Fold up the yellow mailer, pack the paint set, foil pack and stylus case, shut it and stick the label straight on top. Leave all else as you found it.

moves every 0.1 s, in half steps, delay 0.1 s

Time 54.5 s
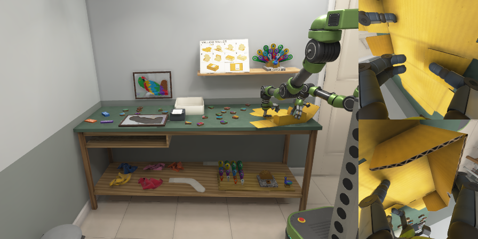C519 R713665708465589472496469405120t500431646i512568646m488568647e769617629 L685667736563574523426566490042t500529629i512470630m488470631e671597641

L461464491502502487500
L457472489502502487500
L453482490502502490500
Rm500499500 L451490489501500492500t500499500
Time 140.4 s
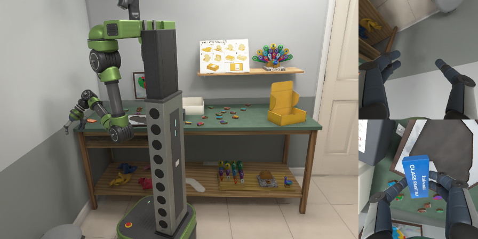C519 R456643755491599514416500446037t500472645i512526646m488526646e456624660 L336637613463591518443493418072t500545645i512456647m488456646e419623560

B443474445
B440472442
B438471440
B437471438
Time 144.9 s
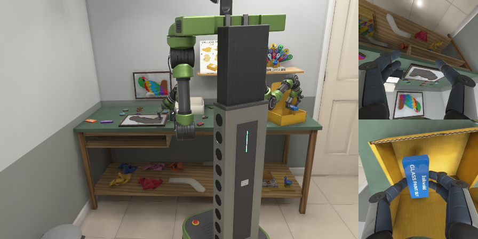C519 R712647717494598516405500469037t500472645i512526646m488526646e636614646 L473637653484591538403493476072t500545645i512456647m488456646e503623557

hold
R496498498
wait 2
R499496498
hold
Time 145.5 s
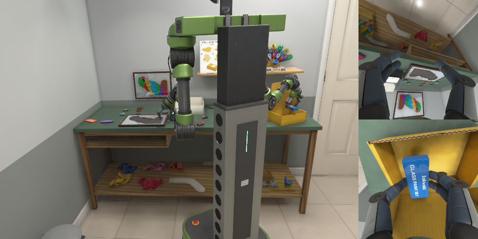C519 R711647717494598516405500469037t500472645i512526646m488526646e636614646 L473637653484591538403493476072t500545645i512456647m488456646e503623557

hold
R499524498 L476494518506486498500i500501500
R499552498 L451490541510472494500
R499574498 L426494568512462492500
R499576498 L414504584509458489500
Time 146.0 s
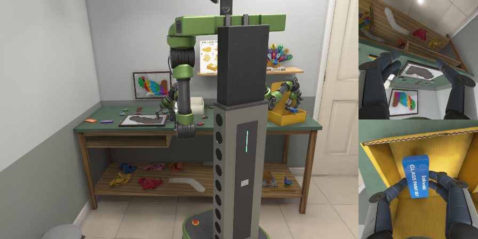C519 R711655717494599516405500469037t500472645i512526646m488526646e635615645 L467636659482590540407497464071t500545645i512457647m488456646e503624566

R499570498 L409518593505456488500
R497558497 L408530596503456485500
R497544497 L418540588500456484500
R499532496 L430546578496456483500
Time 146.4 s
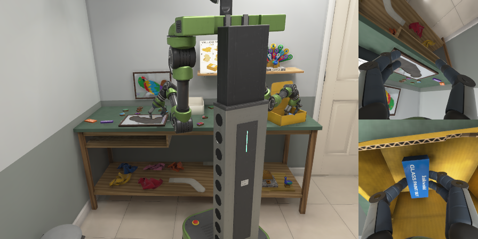C519 R711665717494599516405500469037t500472645i512526646m488526646e634616644 L453640674480591537418505444071t500545645i512457647m488456646e500624584

R500522497 L448548560493458482500
R500516497 L462544542491460484500
L480530522494472490500
Rt500506499i500495499m500494499 L491514508498486494500
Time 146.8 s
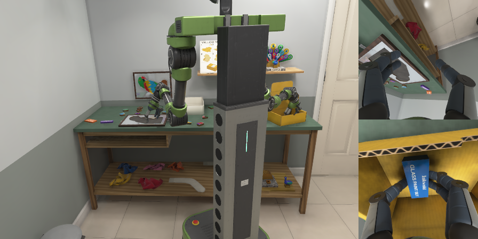C519 R711670717494599516405500469037t500472645i512526646m488526646e634616644 L444649684481594528435509425071t500545645i512457647m488456646e493620602

Rt500502500i500498500m500498500
Rt500499500i500501500m500501500
Rt500498500i500502500m500502500
R499500498t500497500i500504500m500504500
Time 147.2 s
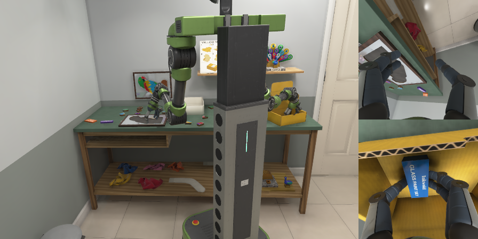C519 R711670717494598516405500469039t500471646i512527647m488527647e634616644 L444650685481594527438510422071t500545645i512457647m488456646e492619605

Rt500496500i500505500m500504500
Rt500496500i500506500m500505500
Ri500507500
hold
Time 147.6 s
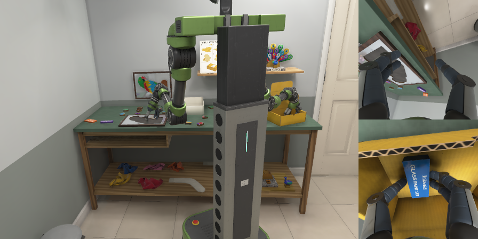C519 R711670717494599516405500469047t500467646i512531646m488532647e634616644 L444650685481594527438510422071t500545645i512457647m488456646e492619604

Ri500505501
Rt500499500i500504501
hold
Rt500498500
hold
R499496498
R499488498
R499476498i500503501
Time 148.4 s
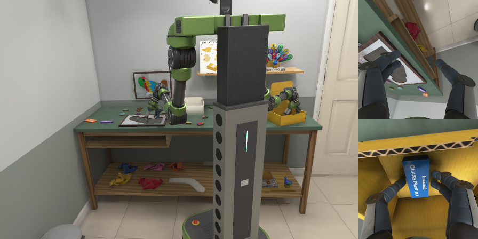C519 R711670717494599516405500469052t500465646i512535647m488533647e634616644 L444650685481594527438510422071t500545645i512457647m488456646e492619604

R500452497i500499500
R499430493t500501500i500497500
R495410475497508500500t500504499i500497499m500497499
R490400451494518500500t500501500i500498500m500499500
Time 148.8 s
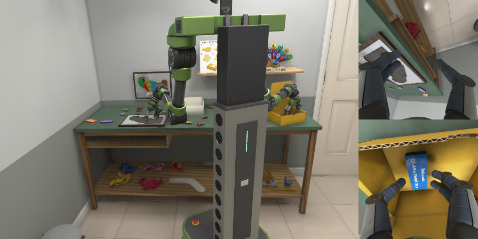C519 R711661716495599516405500469052t500465646i512535647m488533647e634616644 L444650685481594527438510422071t500545645i512457647m488456646e492619604

R485402424493524501500m500501500
R482412405494524502500m500501500
R482434386497522505500m500501500
R482458379500522506500
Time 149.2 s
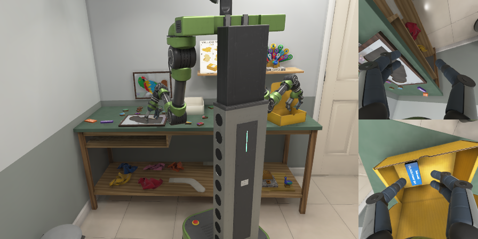C519 R709644701496599514401499483050t500466646i512534647m488533646e631618639 L444650685481594527438510422071t500545645i512457647m488456646e492619604

R484490382502526506500
R487514398504526507500
R491520431502518506500
hold
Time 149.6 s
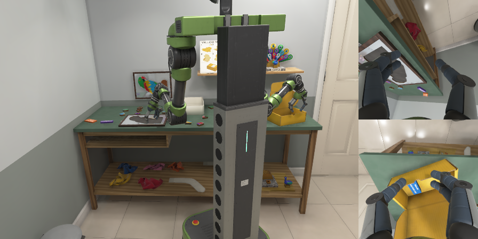C519 R707644685495599516400495496050t500466646i512533647m488533646e626621632 L444650685481594527438510422071t500545645i512457647m488456646e492619604

hold
R499500496500502500500
hold
hold
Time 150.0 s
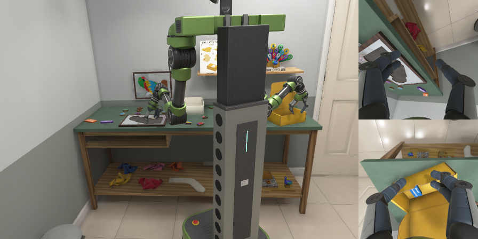C519 R706645683494598517400495499050t500466646i512533647m488533646e624622630 L444650685481594527438510422071t500545645i512457647m488456646e492619605

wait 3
L499500498
hold
hold
L499500498
B502503499
B506509498
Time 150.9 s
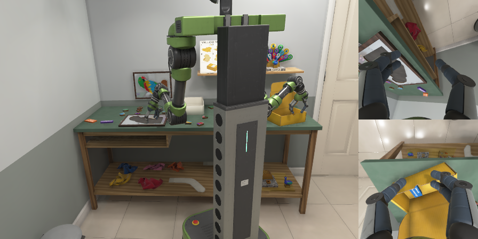C519 R706645682495598517400495499050t500466646i512533647m488533646e624622630 L444650685481594527438510422071t500545645i512457647m488456646e492619605

B511516497
B515522496
B518527495
B522532494
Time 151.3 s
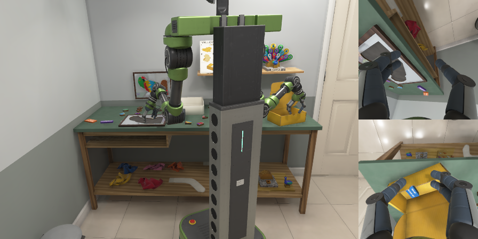C519 R698645683495598517400494500050t500466646i512533647m488533646e614622631 L436650688481594527437510423071t500545645i512457647m488456646e481619608

B526538492
B529542491
B531546491
B534550490
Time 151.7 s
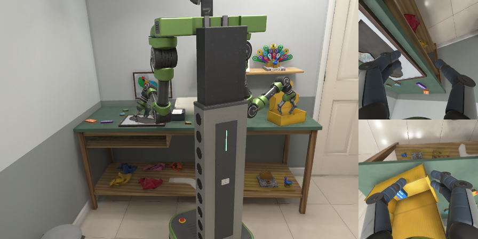C519 R681645684495598517400494503050t500466646i512533647m488533646e594622634 L418650695482594528435510425071t500545645i512457647m488456646e460619614

B536553489
B538555489
B539557489
B539558488
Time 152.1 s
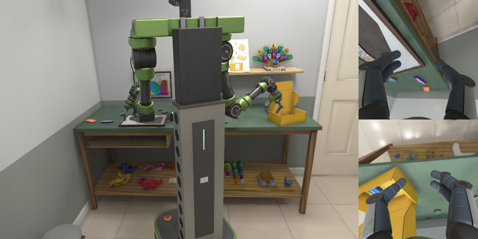C519 R659645685496598517400495505050t500466646i512533647m488533646e574622638 L397650704483594528433510426071t500545645i512457647m488456646e440619621

B540558488
B540558488
B539557488
B538555489
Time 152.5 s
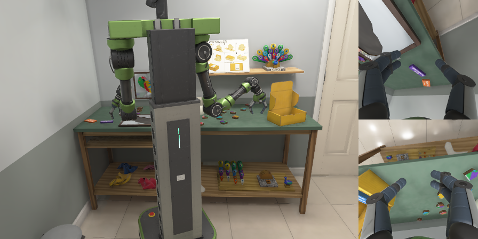C519 R629645688496598517401495510050t500466646i512533647m488533646e539622645 L368650718484594529430510429071t500545645i512457647m488456646e404619635

R500498497 B537553489
B535551490
B532547490
B529543491
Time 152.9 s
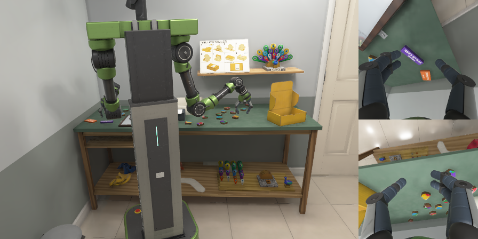C519 R605645692497598517401495513050t500466646i512533647m488533646e515622652 L345650730485594529428510432071t500545645i512457647m488456646e380619646

B526539492
B523534494
B519528495
B515522495
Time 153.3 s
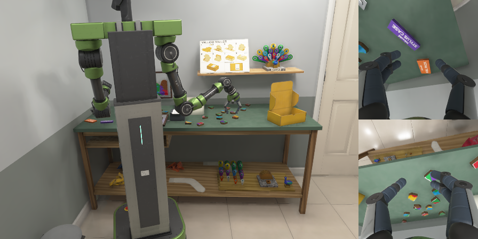C519 R590644694497598517401495515050t500466646i512533647m488533646e501622656 L331650738486594530426510433071t500545645i512457647m488456646e366619652

B511517496
B507511498
hold
hold
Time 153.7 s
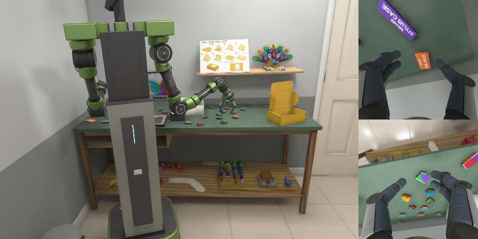C519 R582645696498598517401495516050t500466646i512533647m488533646e493622658 L323650743486594530426510434071t500545645i512457647m488456646e358619655

hold
hold
hold
hold
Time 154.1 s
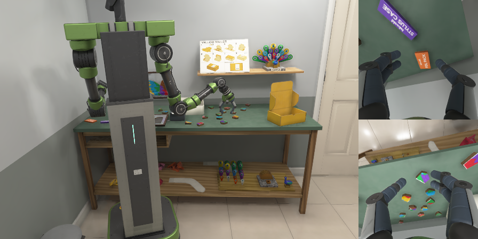C519 R583645696497598517401494516050t500466646i512533647m488533646e493622658 L324650742486594530426510434071t500545645i512457647m488456646e358619655

hold
hold
hold
R461484507500496500500i500499500 L478498514508490501500
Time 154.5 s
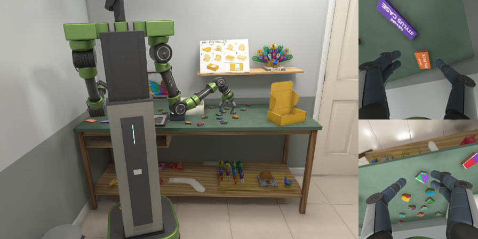C519 R582645696497598517401495516050t500466646i512533647m488533646e493622658 L324650743486594530426510434071t500545645i512457647m488456646e358619656

R422470516500490500500t500501500m500499500 L455500533513480500500
R390466525500488500500 L429516552507472496500
R377472528500490500500 L417536563496470493500
R376484529500492500500 L423550560484472490500
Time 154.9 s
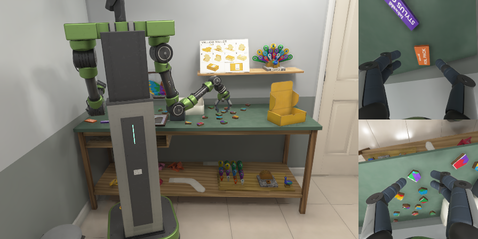C519 R572641698497598517401495512049t500466646i512533647m488532646e487623657 L318651748483593533432513428071t500545645i512457647m488456646e355617660

R377494528501492502500 L438554550475474489500
R380502526501490502500 L460550534470476489500
R384510525501490502500 L476540518468478487500
R395518521501490502500 L490524506477486491500
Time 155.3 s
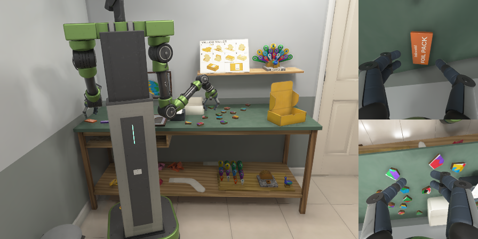C519 R548640704496599517400495506049t500467646i512533647m488532646e470625649 L306661758486598515447505415071t500545645i512457647m488456646e346602683

R411524518501490502500
R441518511
hold
L500498497
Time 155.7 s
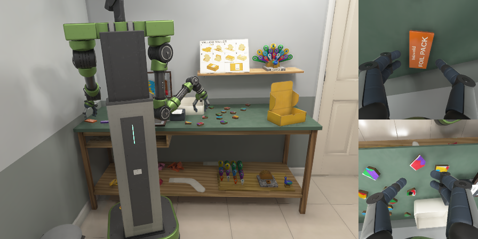C519 R534643707496598517400495501049t500467646i512533647m488532646e464624643 L305663758488599507451500413071t500545645i512457647m488456646e344598687

hold
hold
hold
hold
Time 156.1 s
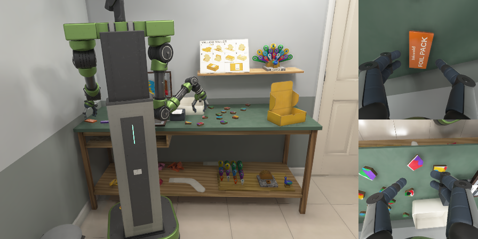C519 R533643708495598517400495501049t500467646i512533647m488532646e464624642 L305663758488599507451500413071t500545645i512457647m488456646e344598687

R502500499
hold
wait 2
R454498510497500500500 L502518496i500499500
R409496522494498500500 L502536496
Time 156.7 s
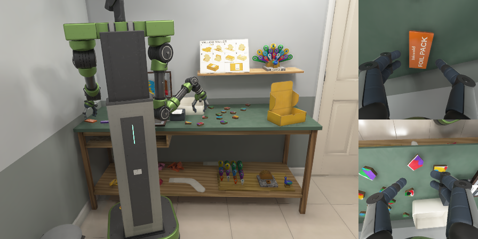C519 R533644708495598517400495501049t500467646i512533647m488532646e464624642 L305663758488599507451500413071t500545645i512457647m488456646e344598687

R378496530494488500500 L502542496
R371498531496476498500 L500534497t500496500i500504500m500504500
R368502530497464500500 L500520497t500495500i500505500m500505500
R367504529498458501500 Lt500495500m500505500
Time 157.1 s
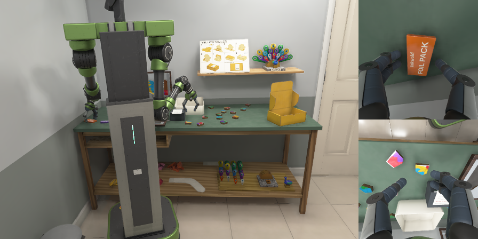C519 R513643713495599513400496492048t500467646i512533647m488532646e463624636 L305670758488599507451500413069t500543645i512458647m488458646e344597688

R366506530500456503500 Lt500495500i500505500m500505500
R364506531500456503500 Lt500495500i500505500m500505500
R364508531500458503500 L500500497t500495500i500505500m500505500
R363508530500460503500 Lt500495500i500505500m500505500
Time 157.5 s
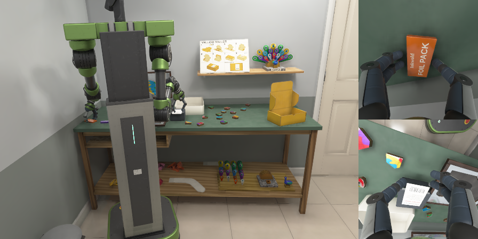C519 R490644719492599510406496467048t500467646i512533647m488532646e467622628 L305671758488599507451501413058t500537645i512461647m488464646e344597688

R363510530500462503500 Lt500495500i500505500m500505500
R363510530501462504500 Lt500495500i500505500m500505500
R361510528501464504500 Lt500495500i500505500m500505500
R361510528501464504500 Lt500501500i500505500m500499500
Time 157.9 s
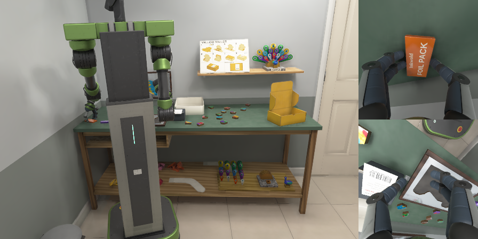C519 R466646724489599508415495447048t500467646i512533647m488532646e474623631 L305671758488599507451501413049t500532646i512464647m488468647e344597688

R361510528500464503500 Lt500501500i500505500
R361510528500464503500 Li500505500
R361512528500466503500 L500494497i500505500
R363512527501466504500 L500488494501500502500i500505500
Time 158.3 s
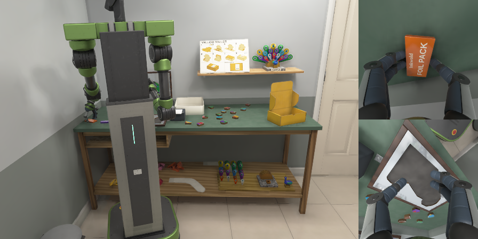C519 R442648729487599506428495430048t500467646i512533647m488532646e474624641 L305671758488599507451501413049t500533646i512467647m488467647e344597688

R373512524503468503500 L503478482508506504500t500498500i500501500m500501500
R386510520503470503500 L507468465518510506500t500494499i500502499m500504499
R391510519501472502500 L512462443525514508500t500493498i500503499m500505499
R385510522500470503500 L518454414526516509500i500505499
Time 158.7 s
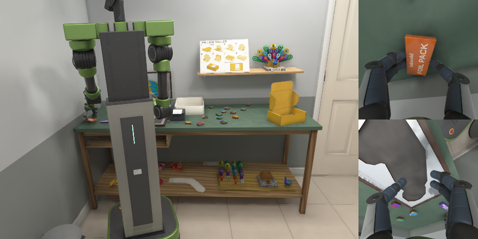C519 R420651733486599504443495418048t500467646i512533647m488532646e469625651 L305667755487598514448505415047t500532645i512468647m488469646e346603681

R375512522501468504500 L523452391523518509500t500495499i500506499
R370514523503464503500 L526452376521518509500i500507499
R368514523503464503500 L528454372515516508500
R370516523503462503500 L529456370511516507500
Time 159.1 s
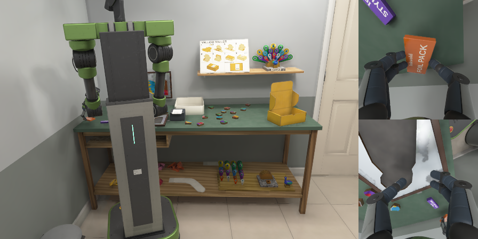C519 R395653737484599501463495407048t500467646i512533647m488532646e456623662 L310658734484594530438514423044t500531645i512467647m488471646e355621650

R372516522503462503500 L530458372505514506500
R373516521503460503500 L530462372501514504500
R376516521504460502500 L532464373500514503500
R379516518504458502500 L530466375497514503500
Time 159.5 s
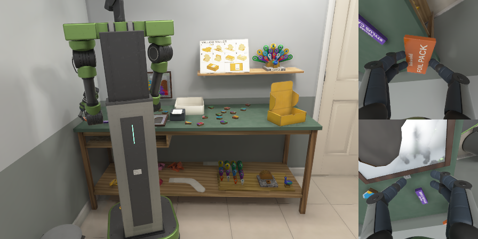C519 R376656741484599498482495402048t500467646i512533647m488532646e447620669 L314652715484593534432514428044t500531645i512467647m488471646e360624633

R385518519504462502500 L530468378494514502500
R389518518504474505500 L530470380488514502500
R396518517504486505500 L529474389484516500500
R405518512505494503500 L526482404477518498500
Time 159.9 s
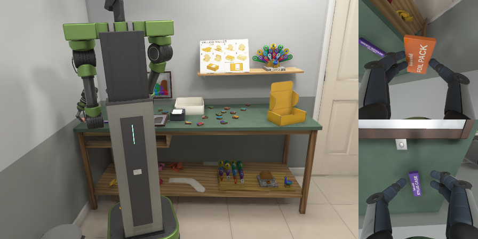C519 R355660744484599497502497400048t500467646i512533647m488532646e435614676 L319647693485594532426511434044t500531645i512467647m488471646e366624613

R424516509 L522488427476516497500
R454510505504498502500 L513494457
R481504503 L507498481
hold
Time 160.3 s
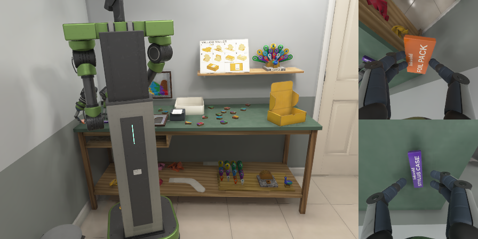C519 R343662745483599499504499400048t500467646i512533647m488532646e425607680 L322645682489597522420505440044t500531645i512467647m488471646e369623605

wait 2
L502498499
hold
R503498500
L503498500
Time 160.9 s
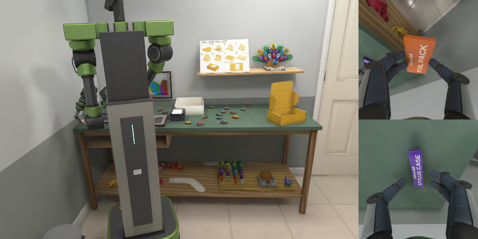C519 R343662746483598499505500400048t500467646i512533647m488532646e425607680 L322645681489597521420505440044t500531645i512467647m488471646e370623605

hold
L504498499
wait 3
R504520499
R504542499500502500500
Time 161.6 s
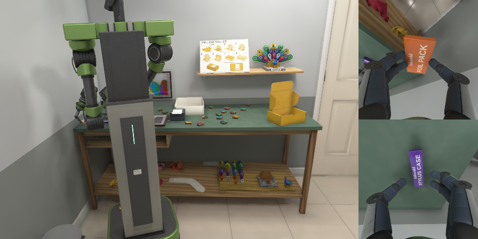C519 R343662746482598499505500400048t500467646i512533647m488532646e425607680 L323645682489597521420505440044t500531645i512467647m488471646e369623605

R504550499
R503540500
R503524500
hold
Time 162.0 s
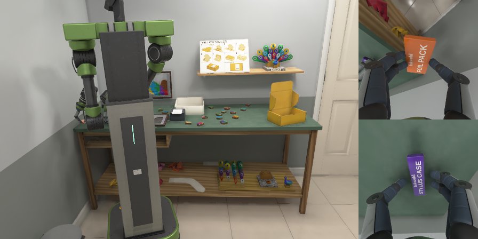C519 R343670746483598499504500400049t500467646i512533647m488532646e424606680 L323645682489597521420505440044t500531645i512467647m488471646e369623605

hold
R503502497t500504500i500496500m500496500
Rt500505500i500495500m500495500
Rt500505500
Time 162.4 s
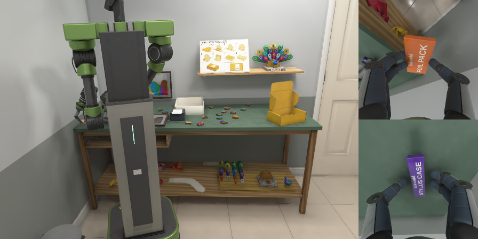C519 R343671746483598499504499400046t500468646i512532647m488530646e424606680 L323645681489597521420505440044t500531645i512467647m488471646e369623605

Rt500505500i500495500m500496500
Rt500505500i500495500m500496500
Rt500505500i500495500m500496500
Rt500505500i500501500m500496500
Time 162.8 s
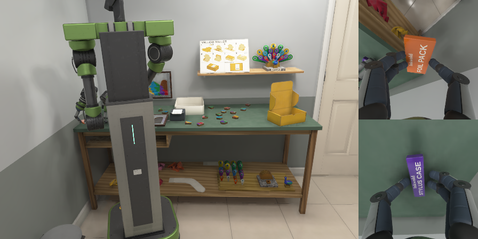C519 R343671746483598499504499400035t500475646i512530647m488525646e424606680 L323645681489597521420505440044t500531645i512467647m488471646e369623605

Rt500505500i500501500m500496500
Rt500505500m500496500
Rt500505500m500496500
Rt500501499i500499500m500499500
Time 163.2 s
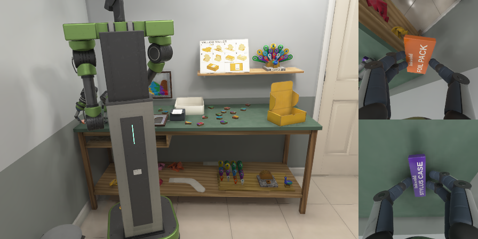C519 R343671746483598499504499400029t500480646i512531646m488522647e424606680 L323645682489597521420505440044t500531645i512467647m488471646e369623605

Rt500504498i500496500m500497499
Rt500505498i500495500m500496499
Rm500495499
hold
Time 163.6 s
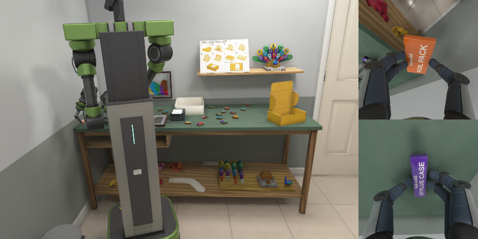C519 R343671746483598499504499400027t500482645i512529646m488522647e424606680 L323645681489597521420505440044t500531645i512467647m488471646e369623605

Rm500494498
Rm500493498
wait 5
L501496504500502500500
R503496500 L502488533505510503500
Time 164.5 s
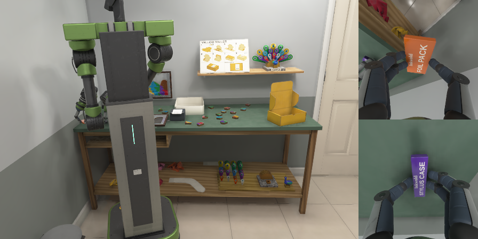C519 R343671746483598499504499400026t500482645i512528646m488522647e424606680 L323645682489597521420505440044t500531645i512467647m488471646e369623605

R506488500501502502500 L504480567512520505500
R519474497501514502500 L507476599512524505500
R536462490503528503500t500502500m500495499 L507476617510522505500
R561454482503540503500t500501500i500501500 L510480626505518503500
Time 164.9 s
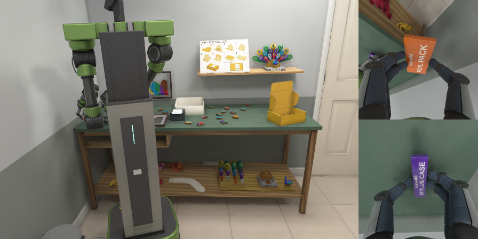C519 R345668746482598500499500400025t500482645i512526646m488522647e425607680 L323642694490596528414506449044t500531645i512467647m488471646e367624610

R580450477503544503500 L509484628503516503500
R600448473501546502500m500496499 L511486627500516503500
R615448468501544502500t500504499i500499500m500495499 L511490627497516503500
R623452466501542502500 L511492627496516501500
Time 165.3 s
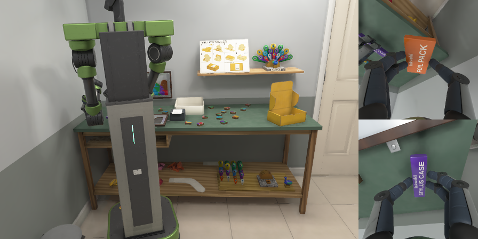C519 R361659742481598507470501405026t500481645i512527646m488521647e437616672 L324640719491595529409504459044t500531645i512467647m488471646e361624635

R628454465501540502500t500505499m500494499 L511496627493516501500
R629458464501540502500i500498500m500493498 L513498623490518501500
R631462463501538502500 L513502617487518500500
R631466463503538500500t500505499m500492498 L513506605482520497500
